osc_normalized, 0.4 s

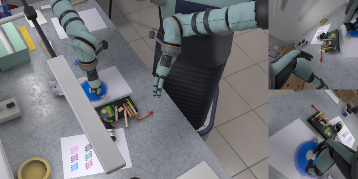R 484 -313 15, -34 -28 -90, 69 57 -44, 12, tips 14 22 90, 14 57 91, 5 36 63. L 458 -75 86, 0 0 -100, -100 0 0, 81, tips 13 10 103, 18 -89 104, 3 -89 105. Camera 1223 18 963, -62 -15 -77, -28 96 4

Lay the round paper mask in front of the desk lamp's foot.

[0.036, 0.018, -0.044, 0.176, -0.223, -0.151, 0.70, 0.000, 0.000, 0.000, 0.000, 0.000, 0.000, 0.000, 0.000, 0.000, 0.000, 0.000, 0.000, 0.000, 0.000, 0.000, -1.00, 0.000, 0.000, 0.000, 0.000, 0.000, 0.000, 0.000, 0.000, 0.000]
